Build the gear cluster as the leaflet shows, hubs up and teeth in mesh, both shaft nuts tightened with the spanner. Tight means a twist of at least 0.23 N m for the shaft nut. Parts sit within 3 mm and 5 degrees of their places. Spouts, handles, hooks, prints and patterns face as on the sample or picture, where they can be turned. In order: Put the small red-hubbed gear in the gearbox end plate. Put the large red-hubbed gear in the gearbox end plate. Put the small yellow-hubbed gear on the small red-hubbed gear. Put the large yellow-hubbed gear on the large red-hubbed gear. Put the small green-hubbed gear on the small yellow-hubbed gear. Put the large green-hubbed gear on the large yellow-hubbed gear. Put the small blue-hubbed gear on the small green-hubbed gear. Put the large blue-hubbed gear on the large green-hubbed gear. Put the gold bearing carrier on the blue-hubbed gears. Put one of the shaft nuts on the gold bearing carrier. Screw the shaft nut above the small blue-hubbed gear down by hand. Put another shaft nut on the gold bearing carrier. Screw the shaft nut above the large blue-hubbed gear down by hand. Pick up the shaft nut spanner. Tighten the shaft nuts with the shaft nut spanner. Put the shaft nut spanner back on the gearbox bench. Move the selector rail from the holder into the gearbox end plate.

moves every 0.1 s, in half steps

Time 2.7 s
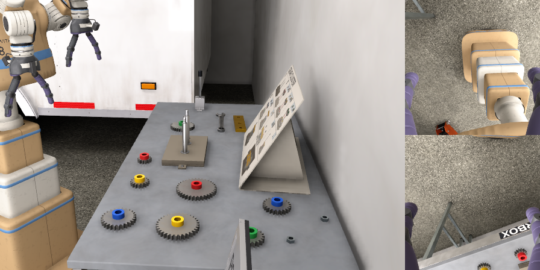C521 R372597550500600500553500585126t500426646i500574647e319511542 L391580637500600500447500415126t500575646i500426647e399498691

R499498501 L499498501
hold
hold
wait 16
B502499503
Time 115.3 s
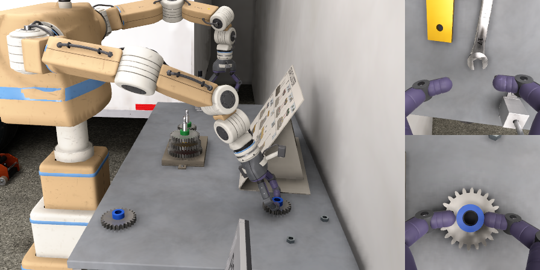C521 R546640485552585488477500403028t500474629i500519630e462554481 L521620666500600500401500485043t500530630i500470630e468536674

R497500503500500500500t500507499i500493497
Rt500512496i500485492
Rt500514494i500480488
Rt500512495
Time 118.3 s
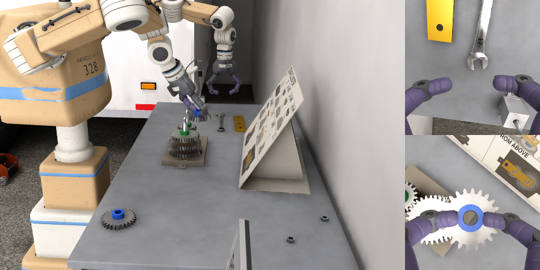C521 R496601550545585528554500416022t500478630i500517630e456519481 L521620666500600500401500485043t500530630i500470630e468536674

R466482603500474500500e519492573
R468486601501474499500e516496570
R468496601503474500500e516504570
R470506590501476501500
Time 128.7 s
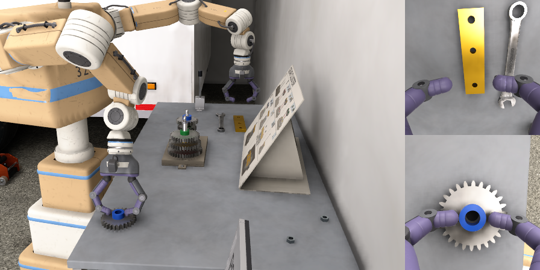C521 R448640469497593462400500507031t500477630i500524630e439535462 L535620640500600500400500503043t500530630i500470630e485536658

R497508500t500501500i500495500
Rt500496500i500495501
Ri500496501
Rt500501499i500497499
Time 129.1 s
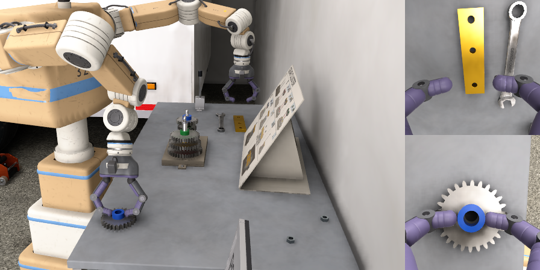C521 R448640469498593462400500507028t500475629i500520630e439536463 L535620640501600500400501503043t500530630i500470630e485536658

Rt500508497i500489495
Rt500514494i500482490
Rt500511496
Rt500511496
Rt500511495i500482490
Rt500513494i500479489
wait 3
R499498499
R499496499
R499494499
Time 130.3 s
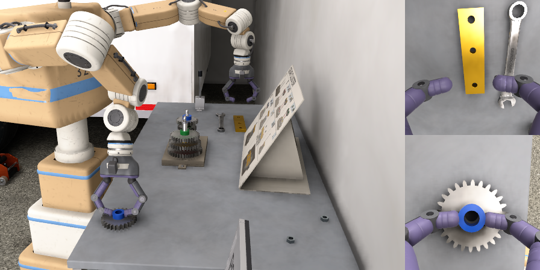C521 R448640469498593462400500507023t500479629i500519630e439536462 L535620640500600500400500503043t500530630i500470630e485536658

R497492500t500510496i500484492
R497490500t500508497i500487494
R497488500t500509495i500485492
R499484501t500511494i500483490
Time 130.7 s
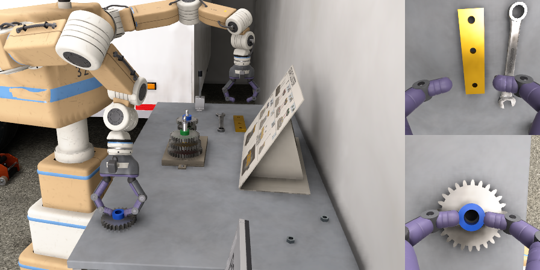C521 R448640469498593462400500507023t500479630i500518630e439535462 L535620640500600500400500503043t500530630i500470630e485536658

R500472506500494500500t500512494i500481489
R503460514500486500500t500514492i500479487
R510450534500470500500
R517448552500456500500t500515492i500478487
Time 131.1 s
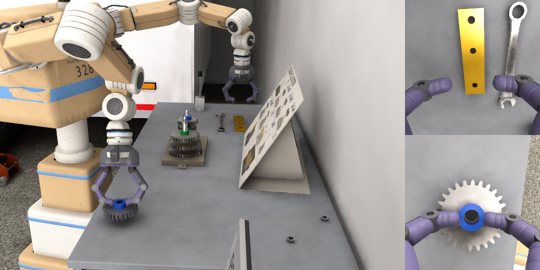C521 R450633472502593463400500496023t500479630i500519630e438530464 L535620639500600500400500503043t500530630i500470630e485536658

R523452563500448500500
R525458567500446500500
R526460571500446500500
R525462570500446500500e510470545
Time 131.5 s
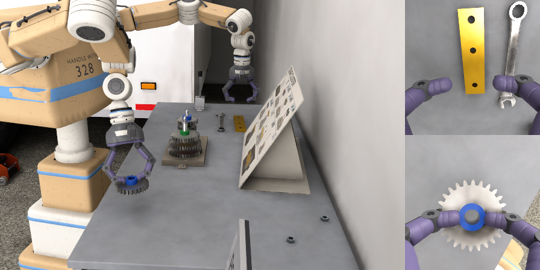C521 R455624486516593466409500458023t500480630i500519631e441523473 L535620640500600500400500503043t500530630i500470630e485536658

R525464570500446500500e507472542
R525466570500448500500e504476534
R526466571500448500500e502478527
R525468570501446501500e498482520
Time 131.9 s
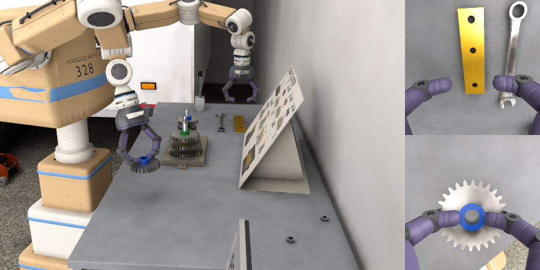C521 R462618501528592474432499427022t500480630i500519631e443517481 L535620640500600500400500503043t500530630i500470630e485536658

R526468571503446500500e496484516
R526468571501446499500e498486514
R525468570501448499500e496488513
R525468570500446500500e496490507
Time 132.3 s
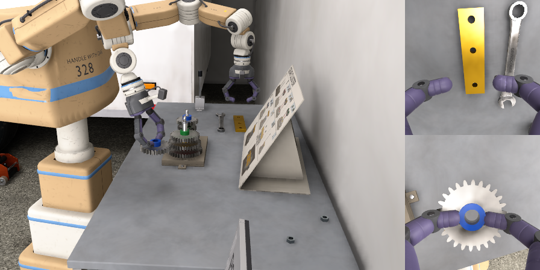C521 R468612517535593487465500406022t500480630i500519631e442513485 L535620640500600500400500503043t500530630i500470630e485536658

R525470570500446500500e497494506
R526470569501448499500e499496504
R528470570501448499500e501500501
R526470571501446499500e502502504
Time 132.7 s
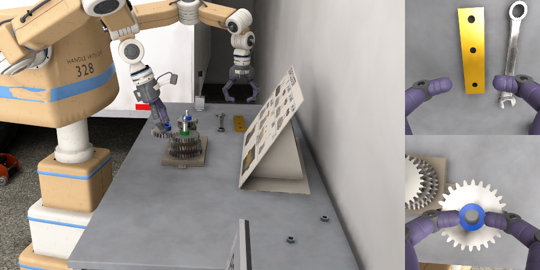C521 R474606532538593501503499400022t500480630i500519631e442512488 L535620640500600500400500503043t500530630i500470630e485536658

R525472573500444500500e504502507
R526472571500444500500e506504511
R525474570501448499500e508506515
R526478571503446500500e509508520
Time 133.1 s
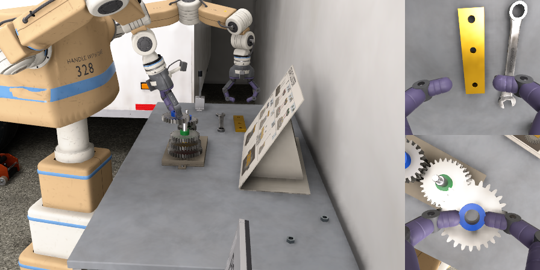C521 R480602548534593515541499409022t500480630i500519631e443513491 L535621640500600500400500503043t500530630i500470630e485536658

R525486570503446500500
R522496562501452499500
R514508541500468500500
R506516520500482500500
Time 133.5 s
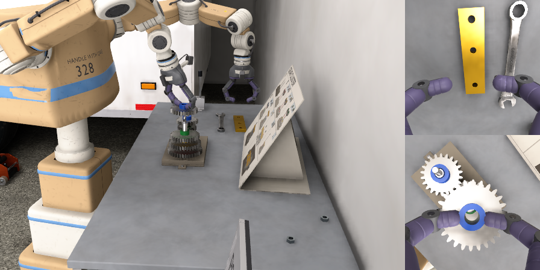C521 R485602561527593525569500428022t500480630i500519631e446515497 L535621640500600500400500503043t500530630i500470630e485536658

R500512503
R496502499501498499500
hold
hold
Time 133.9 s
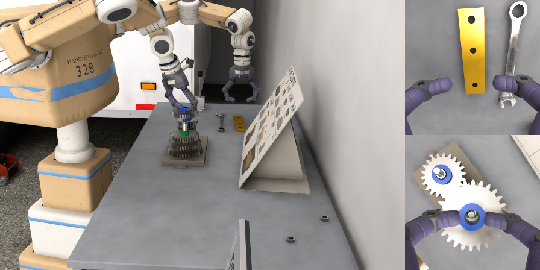C521 R485604562526593527571500430022t500480630i500519631e447517497 L535620640500600500400500503043t500530630i500470630e485536658

hold
hold
hold
R497494494
hold
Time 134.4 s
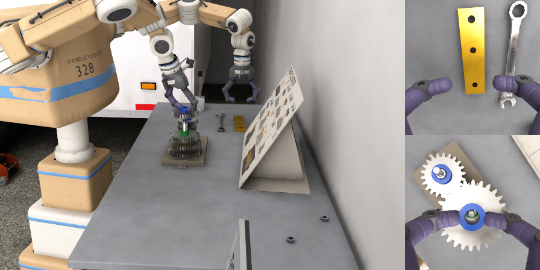C521 R485604562526593527571500430022t500480630i500519631e447517497 L535620640500600500400500503043t500530630i500470630e485536658

hold
hold
R494506500503504497500
R494518500504506496500
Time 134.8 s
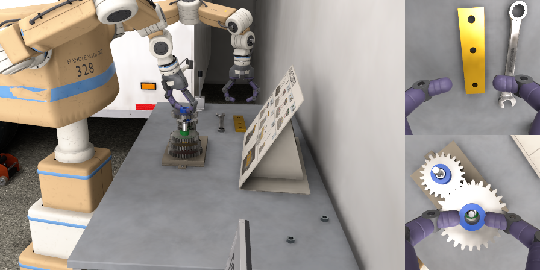C521 R485605562528592527570500429022t500480630i500519631e447517496 L535620640500600500400500503043t500530630i500470630e485536658

R496530499
R496536499501502499500
R496536499
R496528499
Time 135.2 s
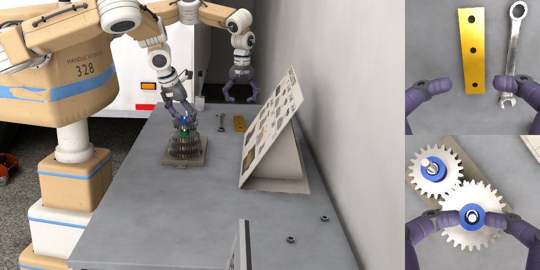C521 R485613562529592528569500428022t500480630i500519631e449523496 L535620640500600500400500503043t500530630i500470630e485536658

R497522497
R497516497
R496508499
hold
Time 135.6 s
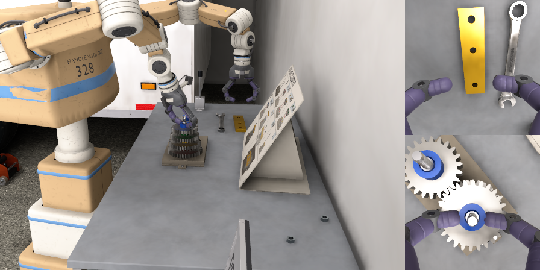C521 R485617562529592528569500428023t500480630i500519631e450526497 L535620640500600500400500503043t500530630i500470630e485536658

R496498499
hold
R499500499t500511494i500482490 L496500499t500504502i500495504
Rt500504498i500493497 L494516500t500505504
Rt500499500i500501500 L494536500
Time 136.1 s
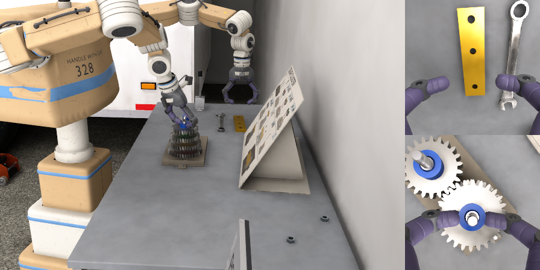C521 R485617562529592528569500428023t500479630i500519631e450526497 L535623640500600500400500503051t500534633i500466634e485537658

Rt500497500i500503500 L493556502i500498501
R497496497t500495500i500505500 L496566502
R497478497t500489501i500511500 L496558502500498500500
R496456496t500491501 L496540499
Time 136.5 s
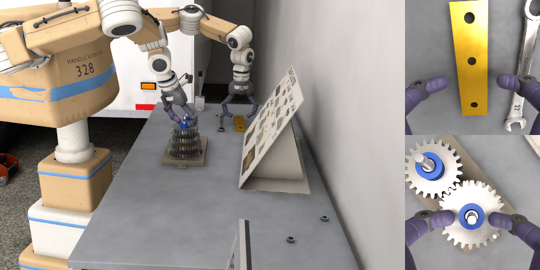C521 R485614562529592528569500428040t500471631i500527631e450525496 L535636640500600500400500502053t500535634i500465634e486545657

R487436479t500496500i500506500 L494516497
R473430456t500501499i500501500
R460442432 L496496499
R453460415t500501500
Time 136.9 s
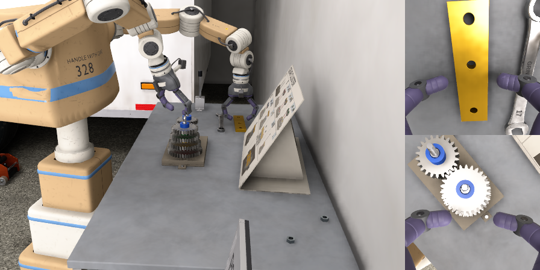C521 R479602552529591528569500428044t500470630i500530631e444516487 L535638640500600500400500502053t500535634i500465634e487547657

R449472408e451478412
R453480415e449484422
R464486439
R476490461
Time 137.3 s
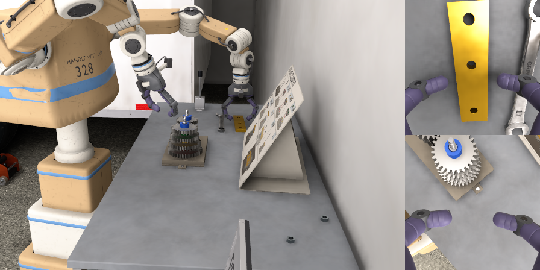C521 R471598536529591528569500428043t500470630i500530631e434512471 L535638640500600500400500502053t500535634i500465634e487547657

R488494481
hold
hold
hold
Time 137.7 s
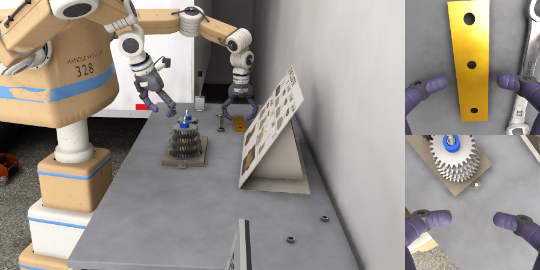C521 R471598535529592528569500428043t500470630i500530631e432512468 L535638640500600500400500502053t500535634i500465634e487547657

hold
L496510499
L496524499
L493528499
L494520500
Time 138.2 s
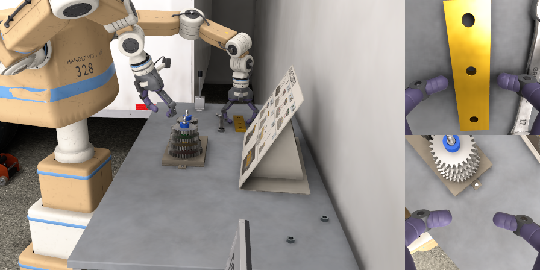C521 R471598535529592528569500428043t500470630i500530631e432512468 L535642640500600500400500502053t500535634i500465634e487550656

hold
L496504499t500500499
L497504500501500501500i500500501
hold
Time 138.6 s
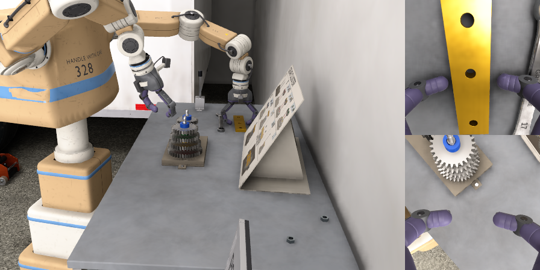C521 R471598535529592528569500428043t500470630i500530631e432512468 L535643640500600500400500502053t500535632i500466633e487550655

Lt500500501i500499502
R497498500 Lt500496499i500505498
Lt500495498
hold
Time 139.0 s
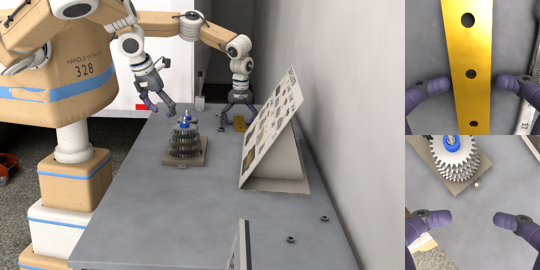C521 R471598535529592528569500428043t500470630i500530631e432512468 L535643640500600500400500502046t500532631i500469631e487551655

Li500503499
Lt500499500i500505500
Lt500499500i500505500
Lt500493500i500500501
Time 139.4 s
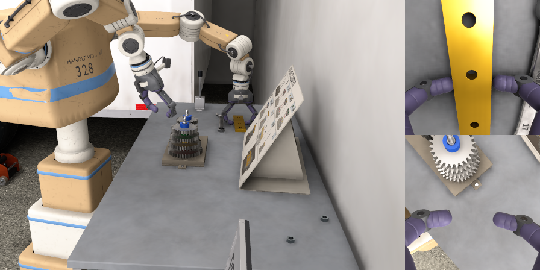C521 R471598535529592528569500428043t500470630i500530631e432512468 L535644640500600500400500502040t500530630i500473631e487551655

Li500499500
Lt500498499i500504499
Lt500495496i500515494
Lt500490494i500523489
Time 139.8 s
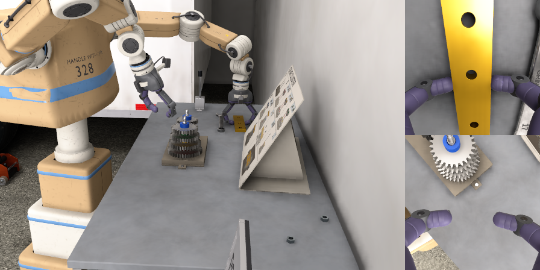C521 R471598535529592528569500428043t500470630i500530631e432512468 L535644640500600500400500502036t500527630i500474630e487551655

L496496499t500487494i500523489
Lt500485494
hold
hold
Li500522489
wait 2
L497494497
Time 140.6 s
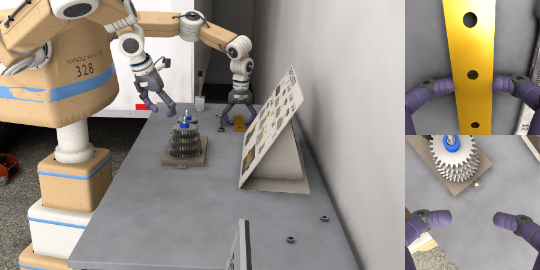C521 R471598535529592528569500428043t500470630i500530631e432512468 L535644640499600500400499502034t500526630i500476630e487551655

hold
L496496499
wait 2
L496494499
L496492499
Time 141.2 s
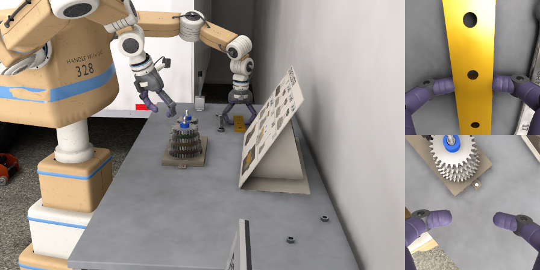C521 R471598535529592528569500428043t500470630i500530631e432512468 L535644640499600500400499502034t500526630i500476630e487551655

L496490499
L496490502
L497488500
L496484499
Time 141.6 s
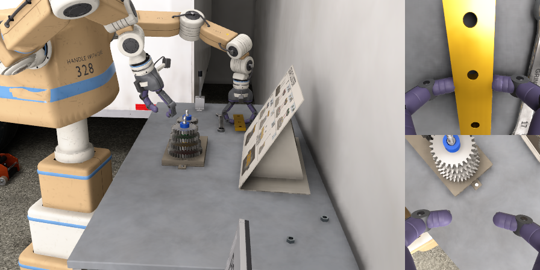C521 R471598535529592528569500428043t500470630i500530631e432512468 L535642640500600500400500502034t500526630i500476630e487550655

L494474497501504499500
L494462497500510500500
L488452492500526500500
L483444486500542500500e496454504
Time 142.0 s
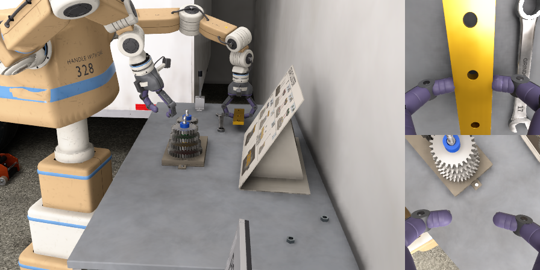C521 R471598535529592528569500428043t500470630i500530631e432512468 L534635639500600501401500516034t500526630i500476630e487546657

L477442478500552500500
L472446474500556500500
L466454469501556501500
L464456466501556501500
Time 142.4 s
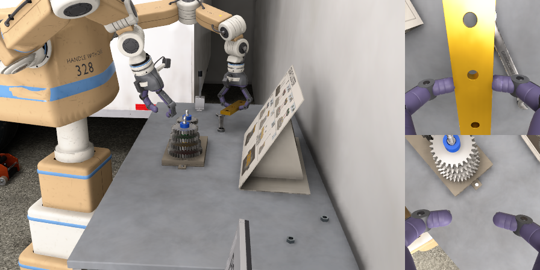C521 R471598535529592528569500428043t500470630i500530631e433512468 L528625633500600501415500553034t500526630i500476630e485536660

L463460463499554501500
L463462463499554501500
L462464462500554500500
L460464457500556500500e494466483
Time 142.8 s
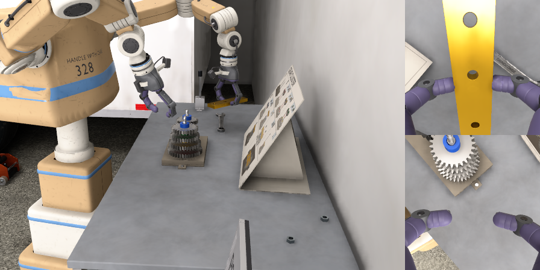C521 R471598535529592528569500428043t500470630i500530631e433512468 L521617625501600500443500582034t500526630i500476630e483530660

L460466457500554503500
L459468459500554503500
L459470459500554500500
L459472459500556500500
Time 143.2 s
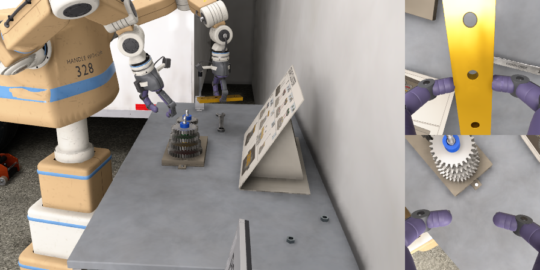C521 R471598535529592528569500428043t500470630i500530631e432512468 L513612617501600501480500598034t500526630i500476630e482523657

L459472456500556500500
L459472456500556500500
L458474457500554503500
L458474457500554503500
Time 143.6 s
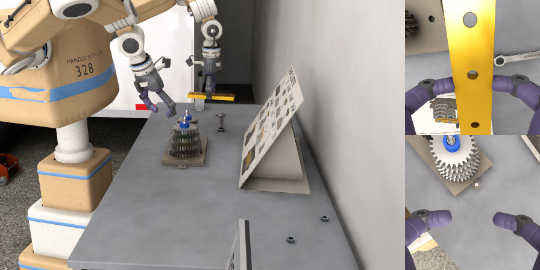C521 R471598535529592528569500428043t500470630i500530631e432512468 L505607607500600501521499598034t500526630i500476630e481519653

L459476459500554500500e493476469
L458476457500554500500e491474469
L456476456499554501500e490478466
L458478455499556501500
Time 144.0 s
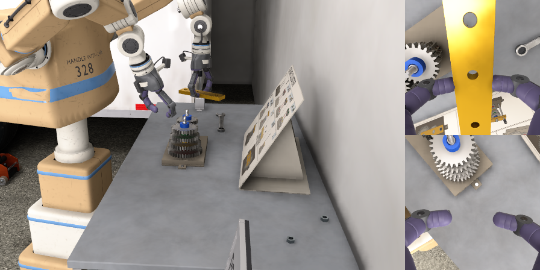C521 R471598535529592528569500428043t500470630i500530631e432512468 L496602598500600500558500582034t500526630i500476630e479514647

L459478456500554500500
L458482457500554500500
L456484456500554500500
R497498500 L456486456500554500500
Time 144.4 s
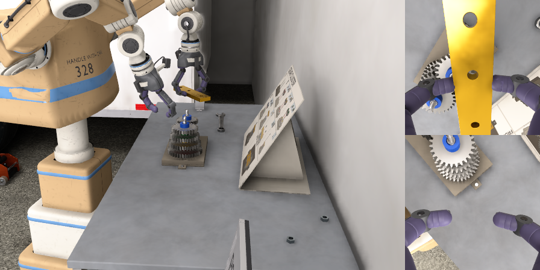C521 R471598535529592528569500428043t500470630i500530631e432512468 L488599589501600501585499553034t500526630i500476630e477510640

L456490456499554501500
L458498457499554501500
L459508459500554500500e490496455
L465518464500552500500e493500455
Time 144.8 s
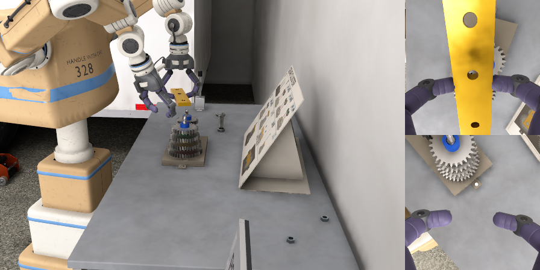C521 R471598535529592528569500428043t500470630i500530631e432512468 L480601580500600501599500515034t500526630i500476630e475508631

L475524477500544500500e498506468
L487524488499532501500
L493518496499520501500
L497508500500512500500
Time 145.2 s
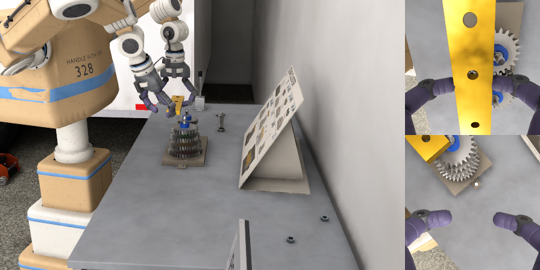C521 R471598534529592528569500428043t500470630i500530631e432512468 L477605577500600501600500494034t500526630i500476630e475510626

hold
L496498502
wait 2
L499496501
hold
L500496503
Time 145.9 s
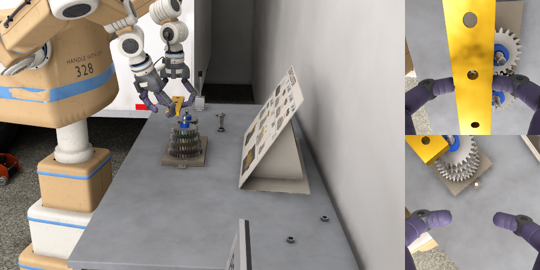C521 R471598534529592528569500428043t500470630i500530631e432512468 L477606577500600501600500493034t500526630i500476630e475510625

hold
hold
hold
L511498502499500499500
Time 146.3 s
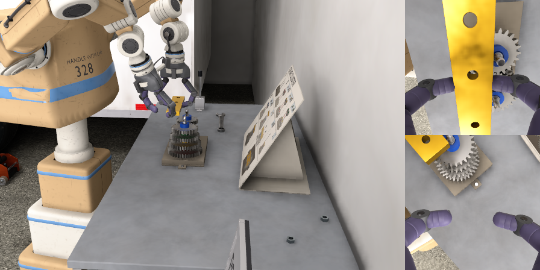C521 R470598534529592528569500428043t500470630i500530631e432512468 L477606577500600501600500493034t500526630i500476630e475510626

L526498502
L537500502497500500500
L537502502
L526506502499500499500
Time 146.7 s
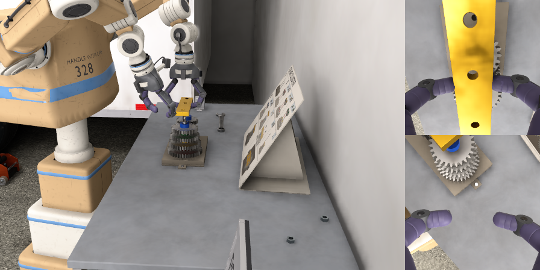C521 R471598534529592528569500428043t500470630i500530631e432512468 L485607577500600499600500493034t500526630i500476630e476512627

L509510503
L500512503
L499510501
L497504500
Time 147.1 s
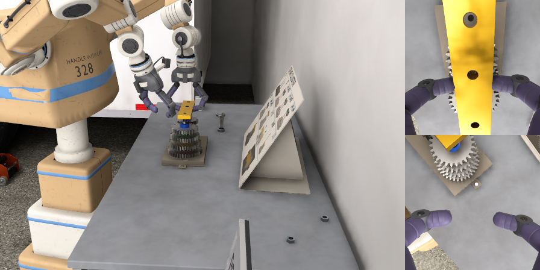C521 R470598534529592528569500428043t500470630i500530631e432512468 L486610577500600499600500493034t500526630i500476630e477514626

hold
hold
hold
L499506501
L499516501
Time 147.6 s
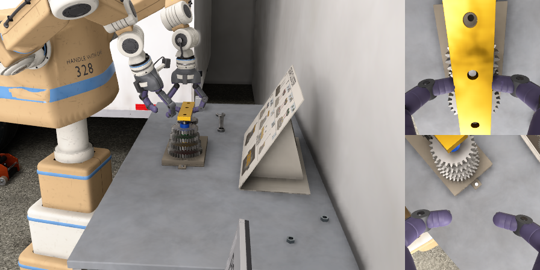C521 R470598534529592528569500428043t500470630i500530631e432512468 L486611577501600499600499493034t500526630i500476630e477514626

L497520503t500485492i500522490
L497514503
L497508503
hold
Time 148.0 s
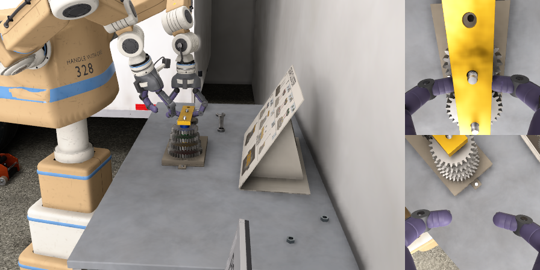C521 R470598534529592528569500428043t500470630i500530631e432512468 L486614577501600499600499493034t500526630i500475630e479517625

hold
Lt500493497i500512496
Lt500500499i500501500
Lt500502500i500498500
Lt500504500i500496500
Lt500506501i500493500
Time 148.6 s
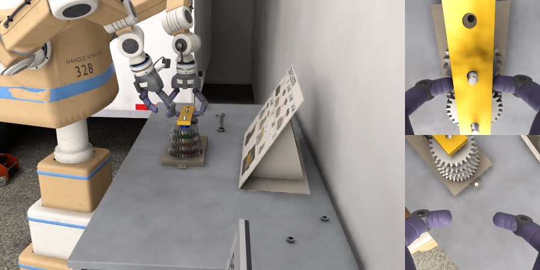C521 R471598534529592528569500428043t500470630i500530631e432512468 L486614577501600499600499493041t500530630i500472630e479517625

L499498501i500494500
Lt500502500i500497500
hold
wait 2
L499488501
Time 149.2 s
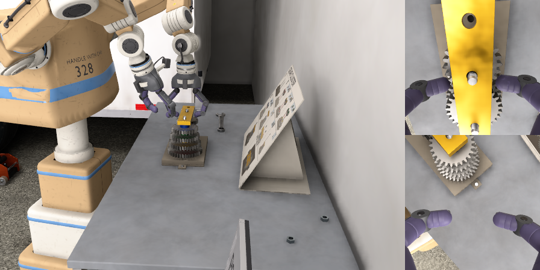C521 R471598534529592528569500428043t500470630i500530631e432512468 L486614577501600499600499493048t500533630i500468631e479517625

L499472501
L497454500
L496438502
L499434501
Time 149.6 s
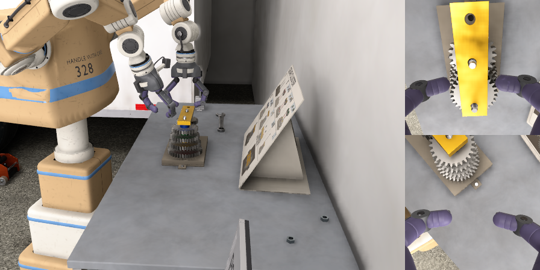C521 R470598534529592528569500428043t500470630i500530631e432512468 L486604577501600499600499493048t500533630i500468631e476512627

L499448501
L499468501
L499484501500500503500
hold
